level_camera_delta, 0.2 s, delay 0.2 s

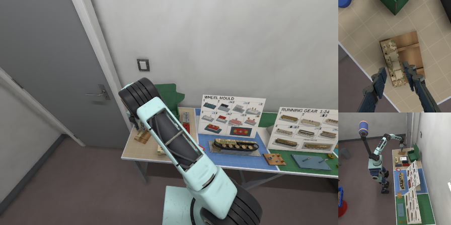R -214 685 496, 0 100 -1, 90 -1 -43, 42. Base. Head 6 46. Camera 747, 0 72 70, 100 0 0

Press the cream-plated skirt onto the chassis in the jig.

R501525501500500500500 B500500500
